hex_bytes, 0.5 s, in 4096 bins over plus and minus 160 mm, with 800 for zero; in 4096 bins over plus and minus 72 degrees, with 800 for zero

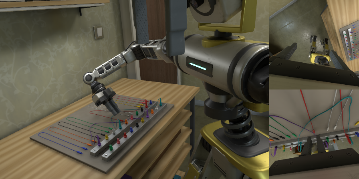R -133 452 902, 56 74 -37, 54 2 84, 17. L 27 44 308, 0 100 0, -29 0 96, 110. Base. Camera 1312, -3 36 93, 100 10 0

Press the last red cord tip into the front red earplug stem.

7F37FD8787FB7FE811D83800800800800800800000800800800
